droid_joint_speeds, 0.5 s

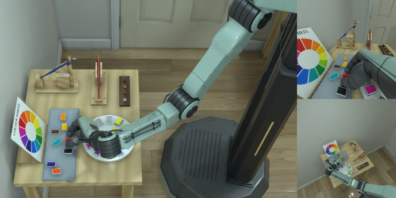R joints -50 34 71 -52 -99 131, 639 368 31, 60 12 -79, 19 -98 0, 11, tips 19 35 149, 21 77 150, 8 53 90, -13 49 80. Torso joints 550. Camera 279 1141 1460, 6 -58 -81, -98 -18 6

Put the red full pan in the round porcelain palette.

[0.00, 0.00, -0.04, 0.01, 0.03, 0.03, 0.91, 0.001, 0.004, 0.000, 0.001, -0.004, 0.000, 0.000, 0.000, 0.000, 0.000, 0.000, 0.000, 0.000]
